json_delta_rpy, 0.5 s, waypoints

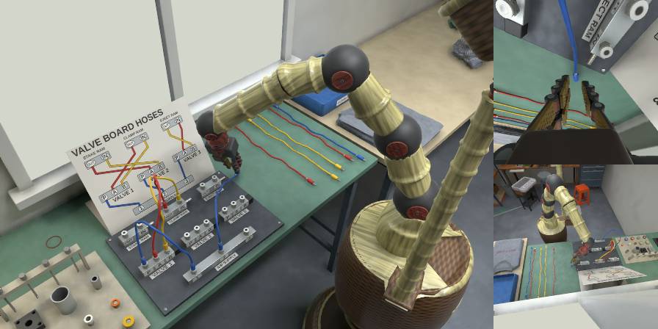R 618 64 75, 3 -41 -91, 97 22 -6, 22. Base. Camera 23 892 1049, 39 -61 -69, -84 -54 -1

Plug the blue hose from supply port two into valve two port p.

{"arm": {"position": {"x": 3.2, "y": -22.2, "z": -49.1}, "rotation": {"roll": -1.7, "pitch": 1.2, "yaw": 0.8}}}
